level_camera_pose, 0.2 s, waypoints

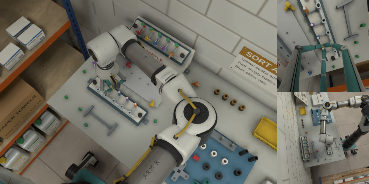R -108 949 415, 0 100 0, -100 0 0, 7, tips 0 -10 198, 10 2 199, -5 7 199. Base. Camera 1006, 0 92 38, 100 0 0
R473737354500600500400500500007t500500500i500500500m500500500 B500500500

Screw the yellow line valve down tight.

R473737354500600500403500526015t501514495i471502489m513474489 B500501500
